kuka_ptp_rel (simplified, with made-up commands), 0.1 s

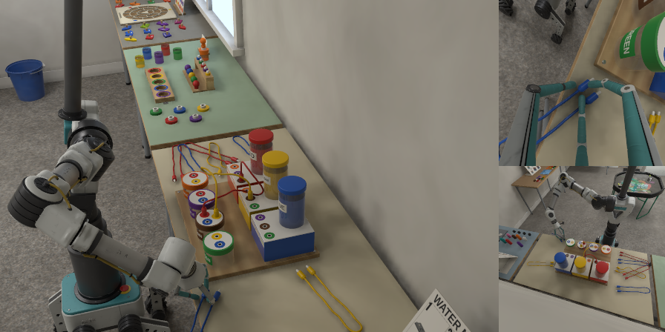R joints 59 121 -86 105 -43 51 143, 327 -529 18, 24 37 -90, 97 -10 22, 28, tips 0 -20 200, 18 10 199, -17 10 199. Torso joints 202. Base. Camera 163 -1726 1224, 22 81 -54, 96 -28 -3

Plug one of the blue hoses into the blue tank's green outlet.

PTP_REL {A1 -0.12, A2 -0.08, A3 0.22, A4 0.10, A5 -0.06, A6 -0.07, A7 0.24}
GRIP(27.5)
